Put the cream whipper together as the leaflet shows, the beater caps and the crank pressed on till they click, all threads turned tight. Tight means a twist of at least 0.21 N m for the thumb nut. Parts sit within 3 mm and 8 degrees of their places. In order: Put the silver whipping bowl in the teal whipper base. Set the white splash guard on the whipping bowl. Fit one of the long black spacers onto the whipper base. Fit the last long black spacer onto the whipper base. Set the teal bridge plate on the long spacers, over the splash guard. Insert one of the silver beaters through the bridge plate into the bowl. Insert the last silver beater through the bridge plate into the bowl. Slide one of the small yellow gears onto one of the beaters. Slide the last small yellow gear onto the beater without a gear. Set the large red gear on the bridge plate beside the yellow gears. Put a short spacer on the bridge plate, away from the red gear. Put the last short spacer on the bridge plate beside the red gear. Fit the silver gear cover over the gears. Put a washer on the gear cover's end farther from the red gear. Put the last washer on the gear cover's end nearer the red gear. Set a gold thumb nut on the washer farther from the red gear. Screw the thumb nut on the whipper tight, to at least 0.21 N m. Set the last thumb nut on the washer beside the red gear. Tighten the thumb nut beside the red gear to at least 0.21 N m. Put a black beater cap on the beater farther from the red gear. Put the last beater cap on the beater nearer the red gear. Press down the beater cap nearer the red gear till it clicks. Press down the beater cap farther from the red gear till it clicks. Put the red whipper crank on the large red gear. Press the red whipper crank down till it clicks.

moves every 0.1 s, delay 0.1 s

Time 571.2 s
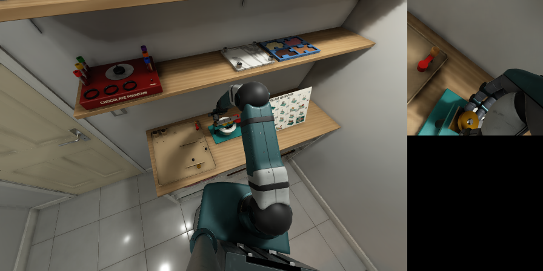C559 R521700397506597475484526595021t512527624i524563625m505562624e535576325 E510558

R503504500499515506500t511536485i498487495
R503504500499515505500
R502503500499510504500t513537484i497486495m500483493
Rt513538483i496485495
Rt514538482m500482492
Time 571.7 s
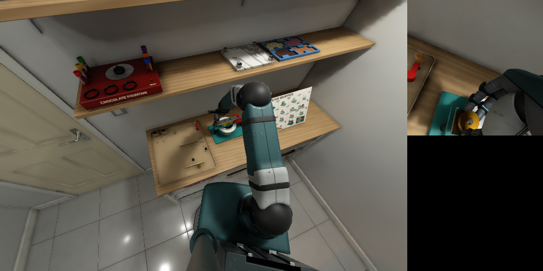C559 R521700398491596474504526596019t510528623i525563624m505562624e536576325 E510558

R500504500t514539482i497483494
hold
R500505500499505502500
R501505500499510504500
R501505500500512504500
